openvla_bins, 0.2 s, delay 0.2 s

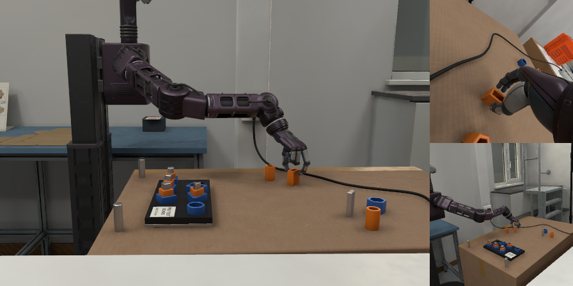R 227 76 1090, -1 98 19, 75 13 -64, 32, tips 13 17 105, 20 61 106, 5 61 105, -8 34 56, -18 33 50. Base. Camera 321, 1 -98 -19

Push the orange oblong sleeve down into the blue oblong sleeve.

128 128 128 128 128 128 50 128 131 128 128 125 128 128 125 128 128 128 128 128 128 128 128 128 128
